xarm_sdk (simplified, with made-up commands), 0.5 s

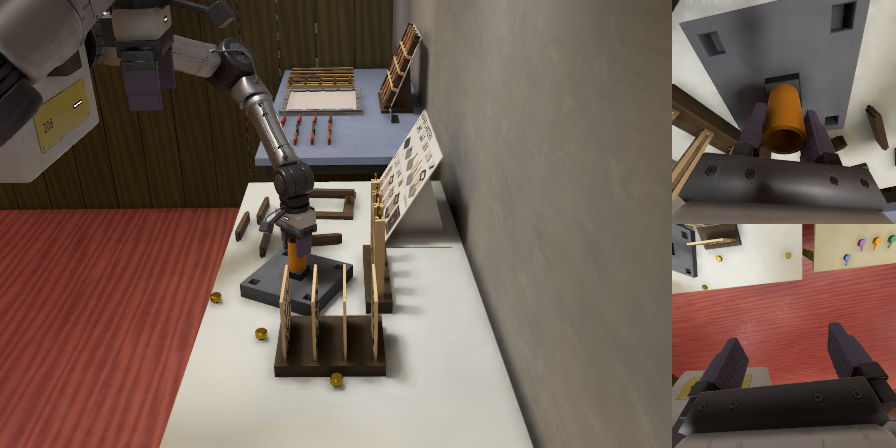R 320 -227 642, 0 0 -100, 9 -100 0, 94. L 442 306 115, 0 0 -100, -69 73 0, 41. Base. Camera 576 -1031 854, -3 89 -45, 100 2 -2
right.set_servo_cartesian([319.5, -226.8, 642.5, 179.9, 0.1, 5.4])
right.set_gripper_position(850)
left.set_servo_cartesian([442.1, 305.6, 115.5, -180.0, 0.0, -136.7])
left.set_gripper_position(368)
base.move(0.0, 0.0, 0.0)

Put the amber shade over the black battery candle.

right.set_servo_cartesian([319.4, -227.0, 642.5, 179.9, 0.1, 5.4])
left.set_servo_cartesian([442.0, 305.5, 115.5, -180.0, 0.1, -136.7])
left.set_gripper_position(531)
